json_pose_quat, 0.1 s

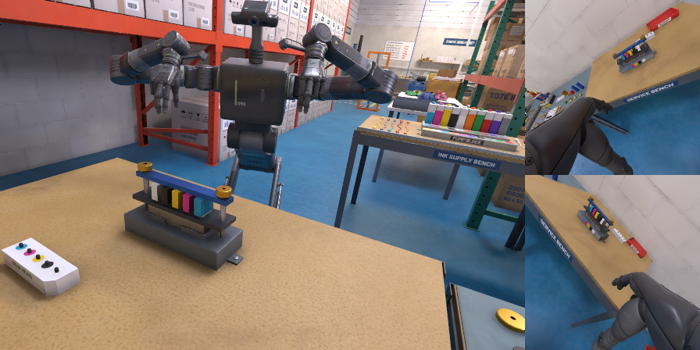R 430 -225 970, 0 0 -100, 100 0 0, 96, tips 15 -12 123, 24 105 124, 6 106 125, -10 40 66, -21 39 59. L 461 218 1029, 0 0 -100, -100 0 0, 96, tips 15 12 123, 23 -106 124, 6 -106 125, -10 -40 66, -22 -38 60. Base. Camera 1386 205 1161, -92 -9 -38, -13 99 9
{"right": {"position": [0.430, -0.225, 0.970], "rotation": [0.000, -0.708, -0.707, 0.000], "gripper": 0.096, "thumb": [0.015, -0.012, 0.123], "index": [0.024, 0.105, 0.124], "middle": [0.006, 0.106, 0.125], "ring": [-0.010, 0.040, 0.066], "little": [-0.021, 0.039, 0.059]}, "left": {"position": [0.461, 0.218, 1.029], "rotation": [0.000, -0.707, 0.707, 0.000], "gripper": 0.096, "thumb": [0.015, 0.012, 0.123], "index": [0.023, -0.106, 0.124], "middle": [0.006, -0.106, 0.125], "ring": [-0.010, -0.040, 0.066], "little": [-0.022, -0.038, 0.060]}, "base": [0.000, 0.000, 0.000]}

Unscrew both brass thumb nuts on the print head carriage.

{"right": {"position": [0.431, -0.225, 0.970], "rotation": [0.001, -0.708, -0.707, 0.000], "index": [0.023, 0.106, 0.124], "little": [-0.022, 0.038, 0.060]}, "left": {"middle": [0.005, -0.106, 0.125], "little": [-0.021, -0.039, 0.061]}, "base": [0.039, 0.022, -0.031]}
